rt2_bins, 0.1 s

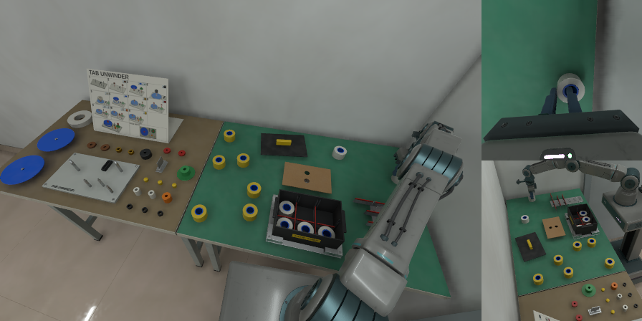R 650 -398 844, 0 0 -100, -6 -100 0, 19. Base. Camera 0 163 1570, 64 11 -76, 17 -99 0

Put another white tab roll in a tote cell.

0 127 128 135 128 128 128 213 128 128 128
